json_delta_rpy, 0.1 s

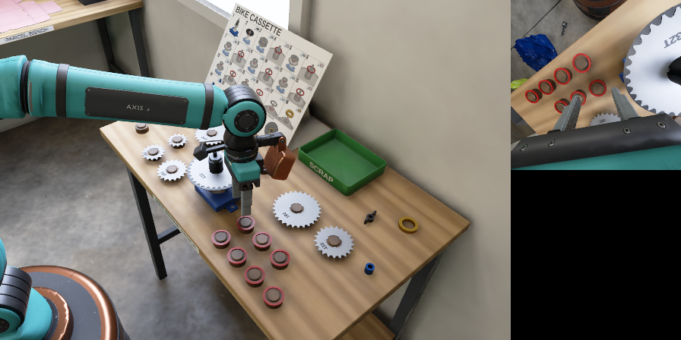R 549 -390 86, -13 -10 -99, 46 87 -15, 56. Base. Camera 97 -847 789, 54 49 -69, 68 -73 0

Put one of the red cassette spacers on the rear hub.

{"arm": {"position": {"x": 1.0, "y": -2.3, "z": -5.7}, "rotation": {"roll": 0.7, "pitch": -1.8, "yaw": -3.9}}}
